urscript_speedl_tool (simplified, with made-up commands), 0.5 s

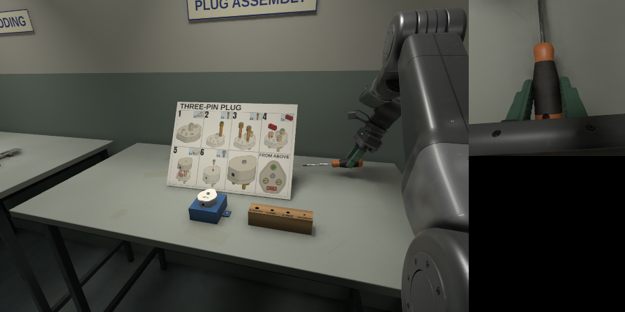R 399 364 781, -43 90 8, 24 3 97, 33. Base. Camera 417, -1 39 92, 100 3 0

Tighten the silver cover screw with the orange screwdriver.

speedl(in_tool([0.145, -0.181, -0.140, 0.24, -1.10, -0.54]), a=5)
rq_move(203)
set_base([0.000, 0.000, 0.000])
